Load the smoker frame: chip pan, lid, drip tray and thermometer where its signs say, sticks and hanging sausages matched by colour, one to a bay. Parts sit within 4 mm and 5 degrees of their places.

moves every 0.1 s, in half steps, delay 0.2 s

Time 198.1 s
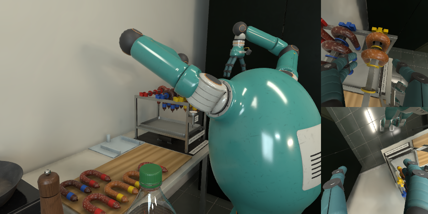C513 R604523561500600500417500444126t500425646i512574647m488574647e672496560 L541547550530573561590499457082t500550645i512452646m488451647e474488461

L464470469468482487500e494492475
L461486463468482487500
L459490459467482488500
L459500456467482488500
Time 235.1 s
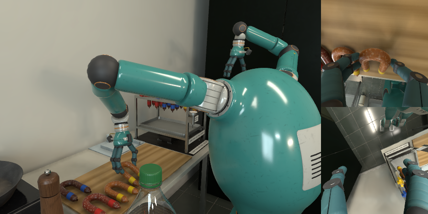C513 R604523561500600500417500444126t500425646i512574647m488574647e672496560 L469609457513597481555509583066t500543645i512460646m488461646e462511406

L464446538512500514500
L467428549504500507500
L478416559
L491412563
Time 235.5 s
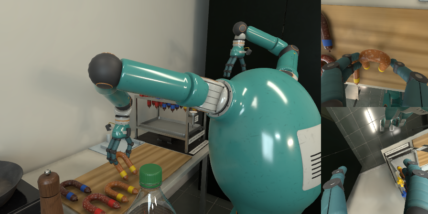C513 R604523561500600500417500444126t500425646i512574647m488574647e672496560 L461601463495600493554508584065t500543645i512460646m488463646e465509400

L499414568e492474550
L506418569e493468554
L512418572501502499500
L518422569506508500500
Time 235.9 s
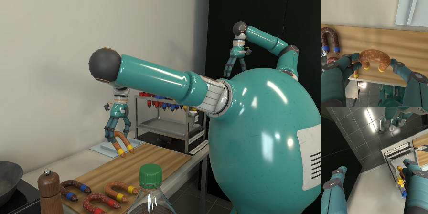C513 R604523561500600500417500444126t500425646i512574647m488574647e672496560 L458583477494600494554509584065t500543645i512460646m488463646e463506408

L523424566511520502500
L530428561516528504500
L536432558519530504500
L540436557521532504500
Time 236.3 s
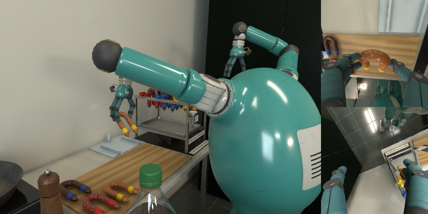C513 R604524561500600500417500444126t500425646i512574647m488574647e673496560 L462565492493600498560505580065t500543645i512460646m488463646e463500418

L543438554520532502500
L547440552520532502500e509476514
L551442548519532504500
L554444545519532504500
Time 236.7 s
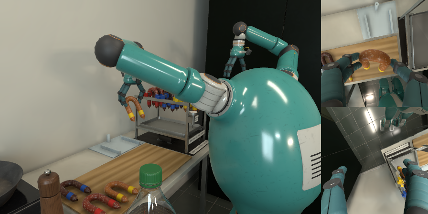C513 R604523561500600500417500444126t500425646i512574647m488574647e673496560 L470551504492599515577497564065t500543645i512460646m488463646e464496422

L555446544520532502500
L556448545520532502500
L559450542520532502500
L559454542519532504500
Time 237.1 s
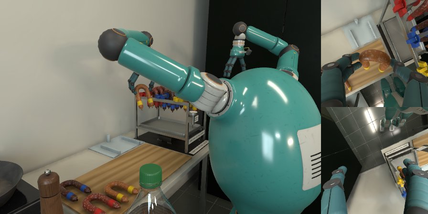C513 R604523561500600500417500444126t500425646i512574647m488574647e673496560 L482539515495595531590491542065t500543645i512460646m488463646e465492426

L559456539520532505500e509482514
L561460538520530502500
L563462538520530502500
L563466538520532502500
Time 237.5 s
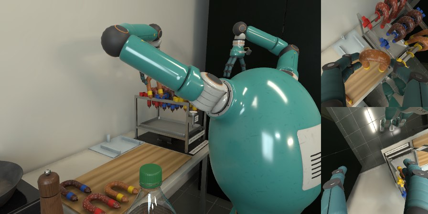C513 R604523561500600500417500444126t500425646i512574647m488574647e673496560 L495529525501589545598490517065t500543645i512460646m488463646e467488430

L563472538519532504500
L562480536519532504500
L565488533520532502500e505496524
L566498532520532502500
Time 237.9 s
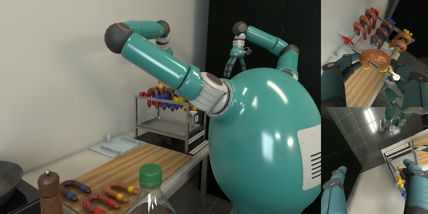C513 R604523561500600500417500444126t500425646i512574647m488574647e673496560 L509521533511582556599492493065t500543645i512460646m488463646e468487436

L566508529520532505500
L564518525519532504500
L563524521519530504500
L554526515516526501500
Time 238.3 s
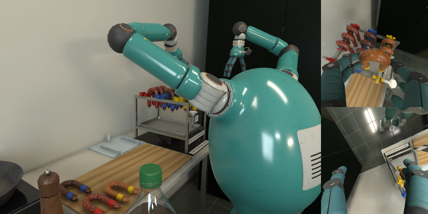C513 R604523561500600500417500444126t500425646i512574647m488574647e673496560 L523520540523574563595497468065t500543645i512460646m488463646e469487442

L536520509511518500500
L520512505507510501500
L508504500
hold
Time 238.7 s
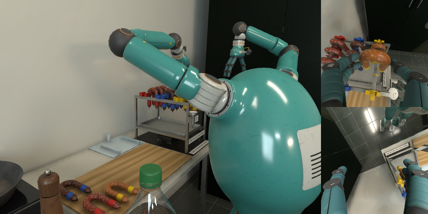C513 R604523561500600500417500444126t500425646i512574647m488574647e673496560 L535525544535567566587504450065t500543645i512460646m488463646e468490448

hold
hold
Lm500511499
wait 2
L500506500500498497500
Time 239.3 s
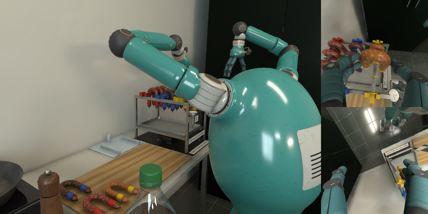C513 R604523561500600500417500444126t500425646i512574647m488574647e673496560 L536526544535567566586504450065t500543645i512460646m488463646e468490448

L500516500500494494500e498500493
L500536500500494494500e496504499
L500556497500494494500e493512502
L499574499e490520507
L500580500
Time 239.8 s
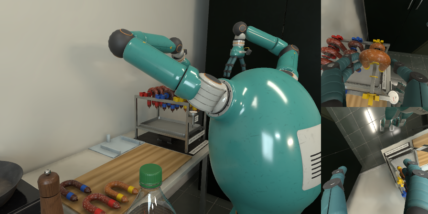C513 R604523561500600500417500444126t500425646i512574647m488574647e673496560 L536529544535566567588502452065t500543645i512460646m488463646e468491448

L500578500
L500566500
L500552500
L501536499
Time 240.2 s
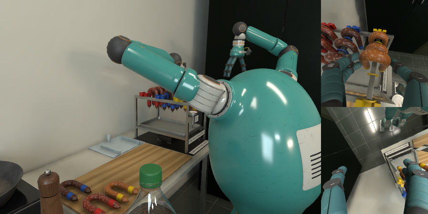C513 R604523561500600500417500444126t500425646i512574647m488574647e672497560 L536546544535565567589500454065t500543645i512460646m488463646e466496450

L500522500
L500512500
hold
hold
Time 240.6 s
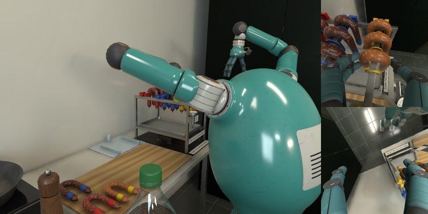C513 R604523561500600500417500444126t500425646i512574647m488574647e672497560 L536555544535565567589500454065t500543645i512460646m488463646e464501453

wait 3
Lt500491499i500508499m500505499
Lt500501500i500500501m500500501
Lt500502500i500498500m500498500
Lt500502500i500497500m500497500
Lt500503500i500497500m500496500
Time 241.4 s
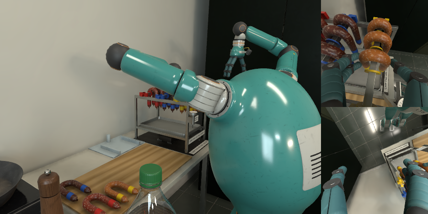C513 R604523561500600500417500444126t500425646i512574647m488574647e672497560 L536555544535565567589500454066t500544645i512459647m488462646e464501453

Lt500506500i500494500m500490500
Li500494500m500492500
L500500500i500496500
Lt500499501
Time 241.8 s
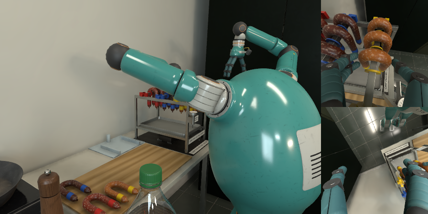C513 R604523561500600500417500444126t500425646i512574647m488574647e672497560 L536555544535565567589500454075t500548645i512455647m488457647e464501453

hold
Lt500498500
hold
hold
L497492494
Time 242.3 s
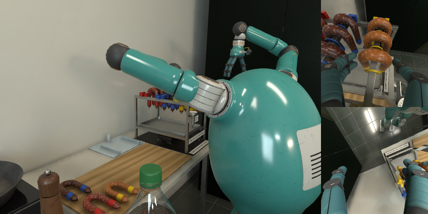C513 R604523561500600500417500444126t500425646i512574647m488574647e672497560 L536555544535565567589500454081t500550646i512451647m488452646e464501453

L494482489
L488464481499498499500e502476466
L481450471494496497500e504466452
L467444468484490493500
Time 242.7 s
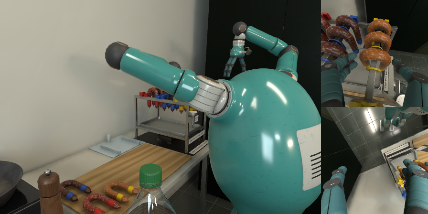C513 R604523561500600500417500444126t500425646i512574647m488574647e672497560 L535553542535565567589500454081t500549645i512451647m488452646e464500451

L452454469471484490500
L441460472468482487500
L433474472467482485500
L426488471466482487500
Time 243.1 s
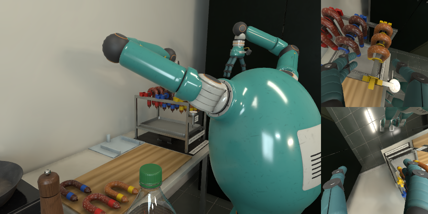C513 R604523561500600500417500444126t500425646i512574647m488574647e673496560 L527541535533572561592489463081t500549645i512451647m488452646e465494440

L423498468467482488500
L423510463467482488500
L421522456466482490500e498506473
L422530449464484491500
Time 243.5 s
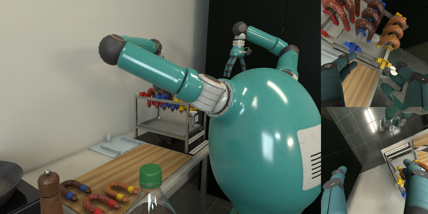C513 R604523561500600500417500444126t500425646i512574647m488574647e673496560 L510540528533582546594473481081t500549645i512451647m488452646e463496433

L425534443466484493500
L425544437466482493500
L426546433466482493500
L427548431464482494500
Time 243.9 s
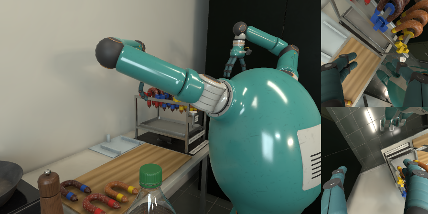C513 R604523561500600500417500444126t500425646i512574647m488574647e673496560 L494547516535589528593463501081t500549645i512451647m488452646e462498427

L427550431466484495500
L429552430467484497500e500510483
L430552428469484498500
L430552428470484499500
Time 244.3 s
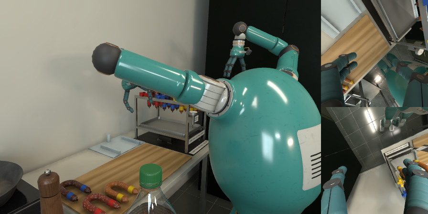C513 R604523561500600500417500444126t500425646i512574647m488574647e673496560 L478557501537592509590461522081t500549645i512451647m488452646e461502422

L430552428470484499500
L431552427472484501500
L431554427472484501500
L431554427473484502500
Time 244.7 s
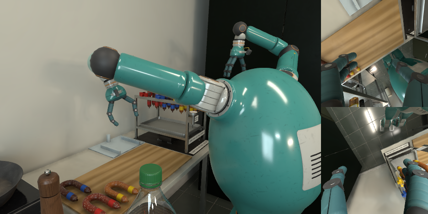C513 R604523561500600500417500444126t500425646i512574647m488574647e673496560 L462569485538592494585467541081t500549645i512451647m488452646e461505418

L433552428473484502500e494510503
L433552428475484504500
L431552430476484505500
L431554427475482504500
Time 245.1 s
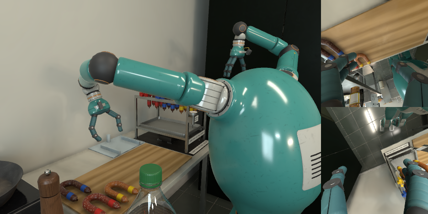C513 R604523561500600500417500444126t500425646i512574647m488574647e673496560 L447580468540590480579478557081t500549645i512451647m488452646e460509417

L433552428476482505500
L433552428478482506500
L433552428478482506500e490534534
L434550430479484505500
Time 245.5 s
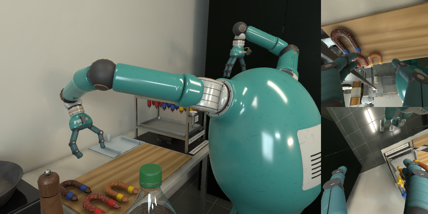C513 R604523561500600500417500444126t500425646i512574647m488574647e673496560 L433592452541586470571491570081t500549645i512451647m488452646e458514420

L439546437480484506500
L455534452485488505500
L471522470490492505500
L485510486
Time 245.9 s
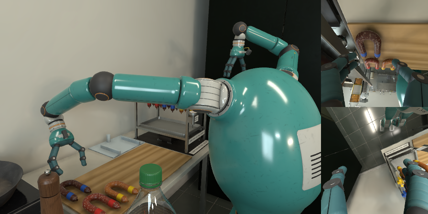C513 R604523561500600500417500444126t500425646i512574647m488574647e673496560 L419603438543582462561505579081t500549645i512451647m488452646e456524428

hold
hold
hold
hold
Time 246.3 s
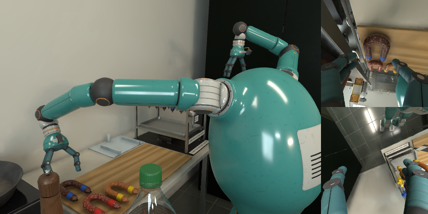C513 R604523561500600500417500444126t500425646i512574647m488574647e673496560 L416605435543581461559508580081t500549645i512451647m488452646e456529432

L501508499
L501520499
L504534498499498499500
L506542500
L504542498
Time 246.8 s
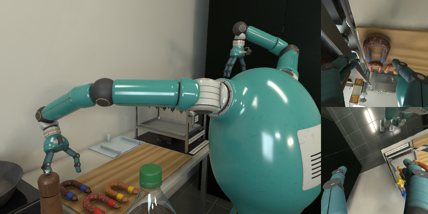C513 R604523561500600500417500444126t500425646i512574647m488574647e673496560 L417607434543582461559508580081t500549645i512451647m488452646e456530432

L503536497
L501526499
L501516501
hold
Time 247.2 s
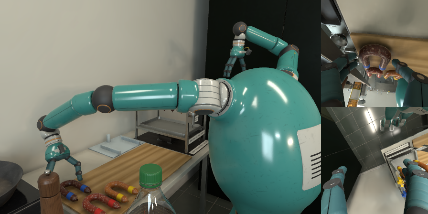C513 R604523561500600500417500444126t500425646i512574647m488574647e673496560 L418615434544581461558508581081t500549645i512451647m488452646e456536434

L500502500
hold
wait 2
Lt500496500i500504499m500505500
hold
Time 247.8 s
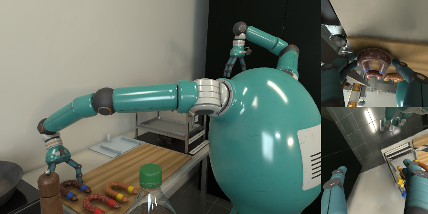C513 R604523561500600500417500444126t500425646i512574647m488574647e673496560 L418617434544581461558508581081t500549645i512451647m488452646e456538434

Lt500496500i500505500m500505500
Lt500497500i500506500m500505500
Lt500501500m500505500
Lt500498500i500502500m500502500
Lt500490500i500506500m500506500
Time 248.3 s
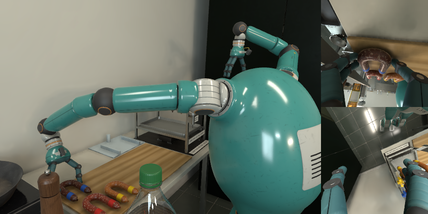C513 R604523561500600500417500444126t500425646i512574647m488574647e673496560 L418617434544581461558508581074t500547645i512456646m488457646e456538434

Lt500482499i500511499m500510499
L500498500501500501500t500481498i500513499m500513499
L499496499504500507500t500480497i500516498m500515498
L500488497509500514500i500517498m500516498
L503480494515500522500t500481498i500517498
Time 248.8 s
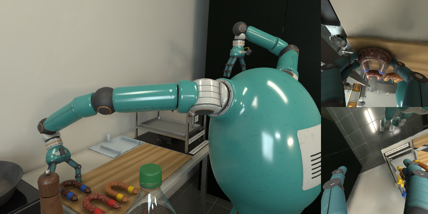C513 R604523561500600500417500444126t500425646i512574647m488574647e673496560 L418617434543582461558508581069t500544645i512458646m488459646e456537434

L505476494519500526500
L507476496522500529500
L506476497522500532500
L506476497521500531500
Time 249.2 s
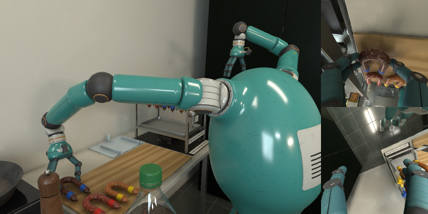C513 R604523561500600500417500444126t500425646i512574647m488574647e673496560 L418613434528592471557509582066t500543645i512459646m488461646e457524420

L506478497522500529500
L504480498524500530500
L507462501518500525500
L513434510510500512500
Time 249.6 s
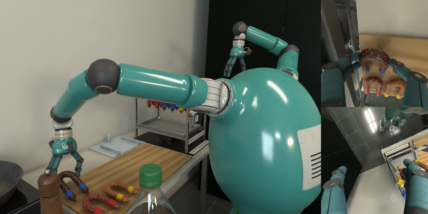C513 R604523561500600500417500444126t500425646i512574647m488574647e673496560 L418608433505599487554509583065t500543645i512459646m488461646e464513401

L518414522504500504500
L522406535i500516498m500511499
L531408546
L537414557
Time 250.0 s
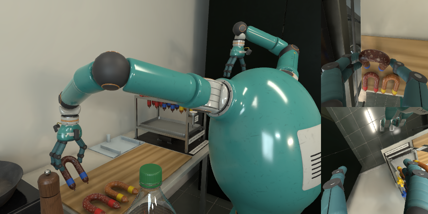C513 R604523561500600500417500444126t500425646i512574647m488574647e673496560 L421593437495600494554508584064t500542645i512459646m488463646e471509389

L541422564501500499500
L544428569501502499500
L546434571506508500500
L547438572511520502500
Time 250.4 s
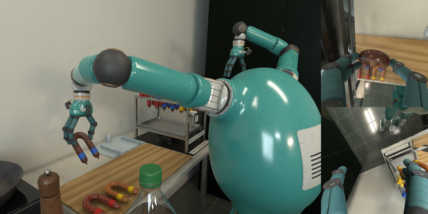C513 R604523561500600500417500444126t500425646i512574647m488574647e673496560 L429574449495600494554508584064t500542645i512459646m488463646e472507389

L547442572517528502500
L549446574520530502500
L549446574520532502500
L550448575520532502500
